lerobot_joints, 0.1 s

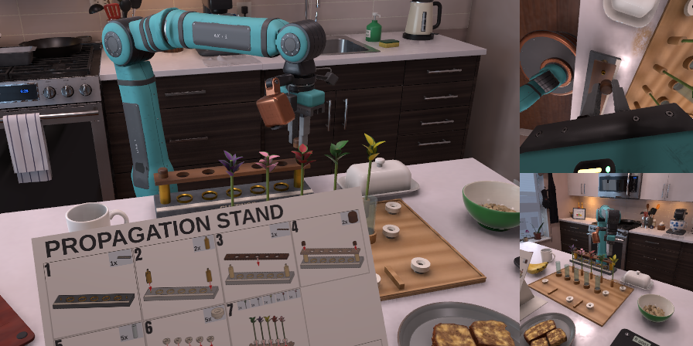R joints -46 -12 101 -1 91 102, 390 335 147, 1 -1 -100, 83 55 0, 21. Camera 1488 79 582, -90 14 -42, 15 99 -1
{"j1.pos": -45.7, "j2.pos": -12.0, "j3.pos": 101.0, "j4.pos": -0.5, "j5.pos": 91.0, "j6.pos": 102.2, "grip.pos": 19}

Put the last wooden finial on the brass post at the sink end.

{"j1.pos": -46.8, "j2.pos": -12.3, "j3.pos": 103.5, "j4.pos": -0.1, "j5.pos": 88.8, "j6.pos": 103.5, "grip.pos": 13}
